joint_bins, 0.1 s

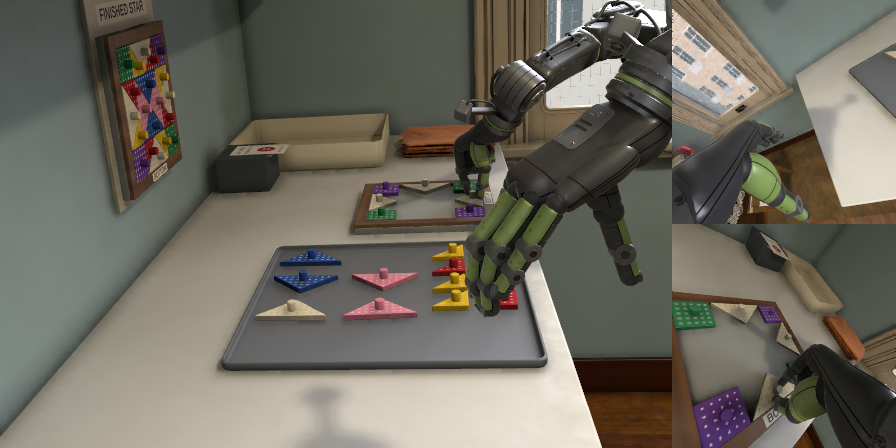R joints 78 93 -91 129 47 -91 108, 341 -470 795, 0 0 -100, 39 -92 0, 6, tips 15 30 124, 16 59 125, 7 43 65, -10 41 59, -22 40 53. L joints 70 59 -39 108 65 -96 35, 497 316 971, 0 0 -100, -100 0 0, 96, tips 15 12 123, 21 -106 124, 4 -106 125, -13 -107 122, -28 -104 102. Torso joints 288. Base. Camera 709 846 1223, -8 -94 -33, -99 11 -8

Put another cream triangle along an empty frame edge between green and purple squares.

128 128 128 128 128 128 128 47 128 128 128 128 129 127 128 128 130 128 128 129 128 128 129 128 128 128 128 128 128 128 255 128 128 128 128 128 128 128 128 128 128 128 128 128 128 128 128 128 128 128
